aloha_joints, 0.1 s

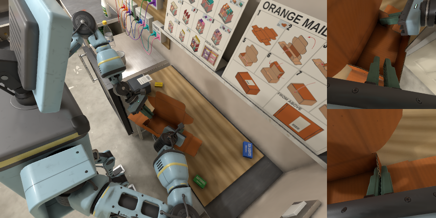R joints 85 60 -98 123 15 -50 76, 504 -219 921, 74 22 -64, 29 -96 0, 2. L joints 132 9 -134 120 15 -25 111, 409 -67 983, 33 -64 -70, -86 -51 6, 10. Torso joints 480. Base. Camera 194 -477 1713, 34 45 -83, 79 -61 -1
[2.300, 0.159, -2.346, 2.099, 0.268, -0.436, 1.938, 0.09, 1.491, 1.039, -1.718, 2.145, 0.259, -0.878, 1.335, 0.02, 0.480, 0.000, 0.000, 0.000]

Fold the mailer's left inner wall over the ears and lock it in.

[2.219, 0.351, -2.313, 2.212, 0.251, -0.536, 2.064, 0.09, 1.475, 1.035, -1.719, 2.134, 0.229, -0.870, 1.348, 0.00, 0.480, 0.000, 0.000, 0.000]
